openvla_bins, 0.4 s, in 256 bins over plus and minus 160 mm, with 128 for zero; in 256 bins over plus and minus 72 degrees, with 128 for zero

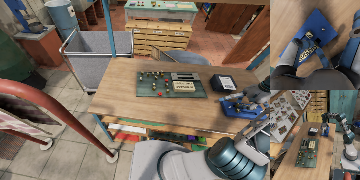R 652 86 681, 0 60 80, 18 -79 59, 13, tips 0 -16 157, 122 0 139, 0 16 158, -128 0 134. Base. Camera 651, 0 -61 -79

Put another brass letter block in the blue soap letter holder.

129 131 132 128 128 128 0 128 128 128 128 128 128 128 128 128 128 128 128 128 128 128
